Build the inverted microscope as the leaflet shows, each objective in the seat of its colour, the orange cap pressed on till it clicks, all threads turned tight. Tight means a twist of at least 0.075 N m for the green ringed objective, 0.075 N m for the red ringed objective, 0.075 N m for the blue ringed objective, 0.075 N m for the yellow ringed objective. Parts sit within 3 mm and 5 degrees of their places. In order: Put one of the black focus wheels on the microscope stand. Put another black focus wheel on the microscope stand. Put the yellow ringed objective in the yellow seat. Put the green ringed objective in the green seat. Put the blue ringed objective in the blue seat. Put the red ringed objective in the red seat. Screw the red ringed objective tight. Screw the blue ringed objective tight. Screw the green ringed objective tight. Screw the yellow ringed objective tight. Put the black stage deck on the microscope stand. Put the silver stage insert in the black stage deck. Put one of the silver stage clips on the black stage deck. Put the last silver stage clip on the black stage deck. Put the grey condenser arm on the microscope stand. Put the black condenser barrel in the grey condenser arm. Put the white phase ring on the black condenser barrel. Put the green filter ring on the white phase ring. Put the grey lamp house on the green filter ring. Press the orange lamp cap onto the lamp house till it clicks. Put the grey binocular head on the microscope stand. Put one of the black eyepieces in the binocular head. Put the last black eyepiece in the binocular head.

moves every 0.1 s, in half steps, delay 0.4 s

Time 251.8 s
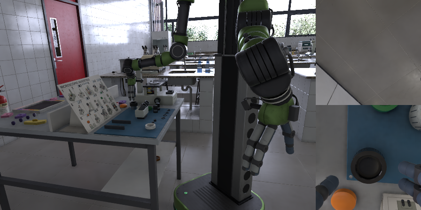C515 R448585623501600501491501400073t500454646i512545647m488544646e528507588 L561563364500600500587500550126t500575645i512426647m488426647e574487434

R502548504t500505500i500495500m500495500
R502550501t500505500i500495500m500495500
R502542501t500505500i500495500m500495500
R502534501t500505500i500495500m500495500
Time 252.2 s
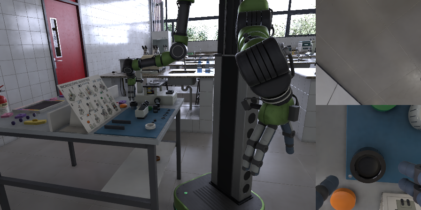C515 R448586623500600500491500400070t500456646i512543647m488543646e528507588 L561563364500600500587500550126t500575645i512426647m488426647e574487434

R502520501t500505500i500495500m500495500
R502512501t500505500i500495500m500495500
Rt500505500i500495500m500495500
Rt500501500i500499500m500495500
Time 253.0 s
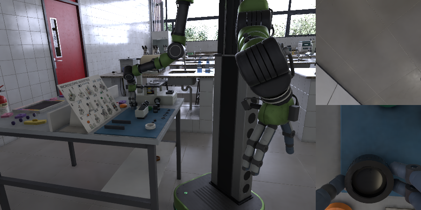C515 R448596623500600500491500400050t500466646i512533647m488533647e525507588 L561563364500600500587500550126t500575645i512426647m488426647e574487434

Rt500527491i500477494m500478494
hold
Rm500477494
hold
hold
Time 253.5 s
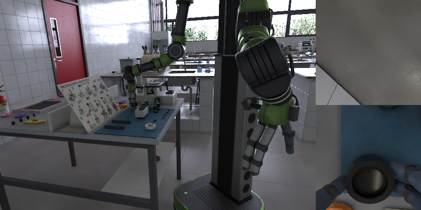C515 R448596623500600500491500400046t500469644i512532647m488532646e525507588 L561563364500600500587500550126t500575645i512426647m488426647e574487434

R503490502
R507474508
R514440521500500497500
R524408535
R537378551499500494500
R547362563499500494500
R556354575500500493500
R560352580500500493500
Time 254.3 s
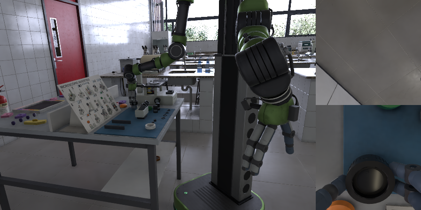C515 R449590625501600500491500400046t500469644i512532647m488532646e528507588 L561563364500600500587500550126t500575645i512426647m488426647e574487434

R562354584499500492500
R564358588499500492500
R566362592500500490500
R569368597500500490500
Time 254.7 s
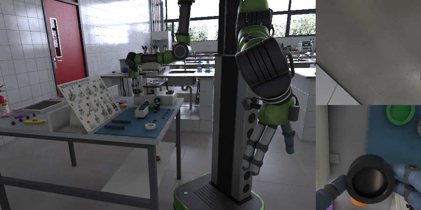C515 R457568635503600500491500400046t500469644i512532647m488532646e535508587 L561563364500600500587500550126t500575645i512426647m488426647e574487434

R575380604500500490500
R578400609500500490500
R575432604500500490500
R567460593500500490500
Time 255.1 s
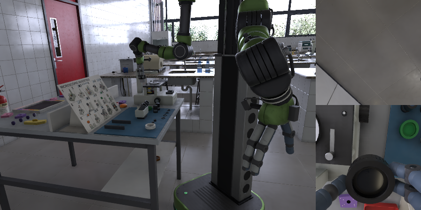C515 R467545649508600499491500400046t500469644i512532647m488532646e533508589 L561563364500600500587500550126t500575645i512426647m488426647e574487434

R551484571
R535498546
hold
R508502509
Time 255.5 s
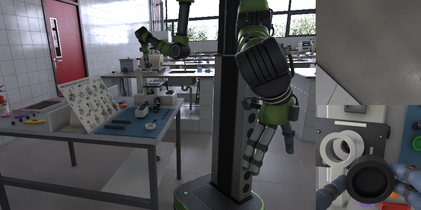C515 R480530665513599499491500400046t500469644i512532647m488532646e529507595 L561563364500600500587500550126t500575645i512426647m488426647e574487434

R503502502501500498500
R503500502
hold
hold
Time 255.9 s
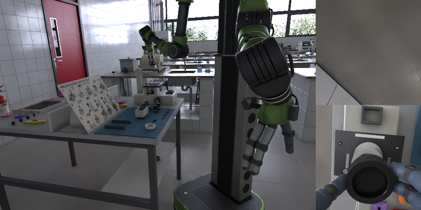C515 R485529673515599499491500400046t500469644i512532647m488532646e529507597 L561563364500600500587500550126t500575645i512426647m488426647e574487434

R502502501
R500506503
R500512503497500500500
R502514504
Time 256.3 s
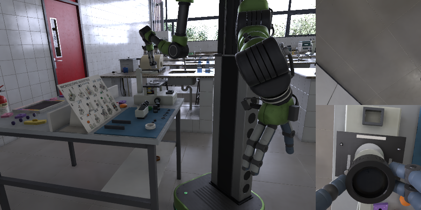C515 R485529673516599499491500400046t500469644i512532647m488532646e529507596 L561563364500600500587500550126t500575645i512426647m488426647e574487434

R502514504497500500500
R503514502t500525492i500477493
R502514501
R502514501
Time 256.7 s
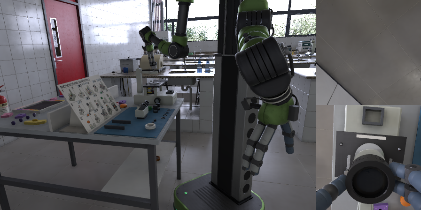C515 R485531673516599498491500400046t500469644i512532647m488532646e529507597 L561563364500600500587500550126t500575645i512426647m488426647e574487434

R502512501
R499508502
R496504502
hold
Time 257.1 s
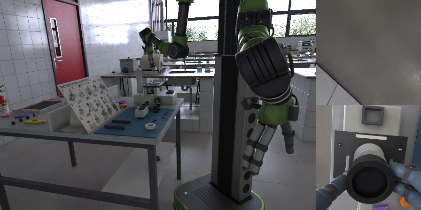C515 R485533673516599498491499400046t500469644i512532647m488532646e529507596 L561563364500600500587500550126t500575645i512426647m488426647e574487434

R498502503499500504500
R503504502500500510500
R507508500501500516500
R511510498501500518500
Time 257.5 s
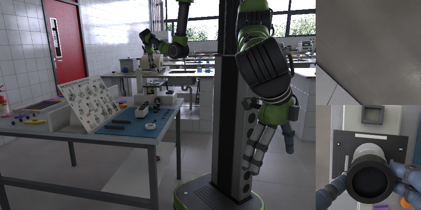C515 R485535673516599498491499400046t500469644i512532647m488532646e529507596 L561563364500600500587500550126t500575645i512426647m488426647e574487434

R513512500501500518500
R510512500502500514500
R507512500500500510500
R504514501501500506500
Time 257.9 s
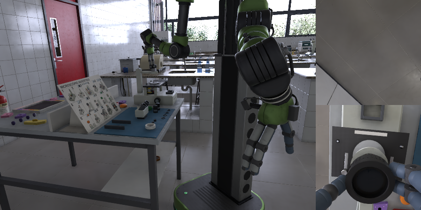C515 R485536673509600498491499400046t500469644i512532647m488532646e531507594 L561563364500600500587500550126t500575645i512426647m488426647e574487434

R503514502
R503516502
R504514501
R504514501
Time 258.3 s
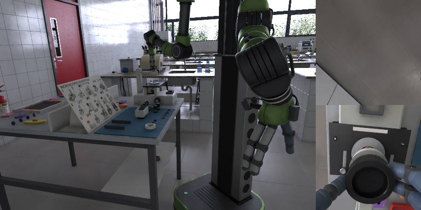C515 R486538673502600498492499400046t500469644i512532647m488532646e534507591 L561563364500600500587500550126t500575645i512426647m488426647e574487434

R503510500
hold
R502502501
hold
